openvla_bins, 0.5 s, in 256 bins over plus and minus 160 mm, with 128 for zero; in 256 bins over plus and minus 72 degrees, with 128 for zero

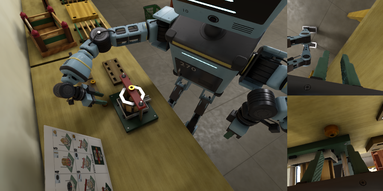R -221 18 848, 62 19 76, -45 -71 54, 47. L 346 152 635, -3 61 79, -68 56 -46, 24. Base. Camera 1566, 3 -61 -79

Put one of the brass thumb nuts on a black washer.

126 146 151 128 128 128 109 128 128 128 128 128 128 56 128 128 128
